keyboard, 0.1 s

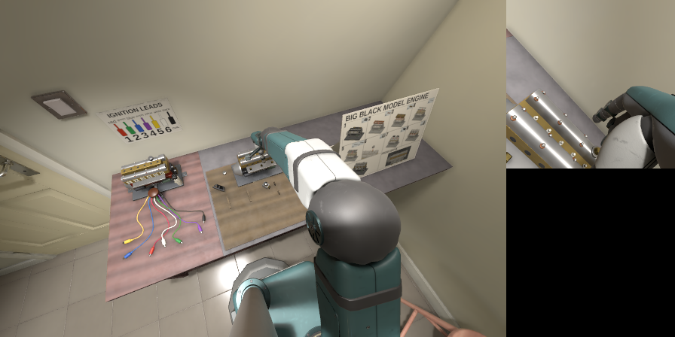R 25 623 452, 10 99 3, -34 0 94, 68, tips 15 -9 124, 15 104 124, 6 44 74. Base. Head 71 60. Camera 1709, 0 87 50, 100 0 0

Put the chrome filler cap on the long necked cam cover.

> a20 f1 w1 k1 q1 j1 x20 thumb 0 2 1 index 1 -4 0
